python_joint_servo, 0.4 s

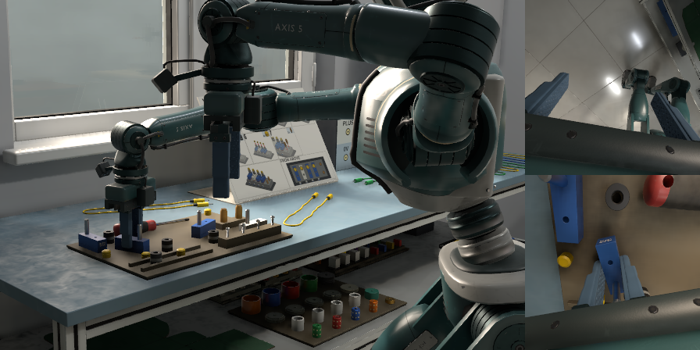R joints 85 8 -95 50 -91 82 63, 596 -73 31, 1 -1 -100, -36 -93 0, 21. L joints -5 116 21 114 119 -93 30, 348 370 259, 0 0 -100, 0 -100 0, 110. Torso joints 301. Base. Camera 223 1364 475, 7 -98 -21, -100 -8 1
right.servo_j([1.487, 0.147, -1.663, 0.874, -1.582, 1.435, 1.101])
right.gripper.move(0.021)
left.servo_j([-0.083, 2.016, 0.360, 1.987, 2.082, -1.615, 0.530])
left.gripper.move(0.110)
torso.move(0.301)
base.move(0.000, 0.000, 0.000)

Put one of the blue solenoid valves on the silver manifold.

right.servo_j([1.569, 0.221, -1.631, 0.994, -1.546, 1.513, 1.213])
right.gripper.move(0.000)
left.servo_j([-0.083, 2.017, 0.360, 1.988, 2.082, -1.615, 0.531])
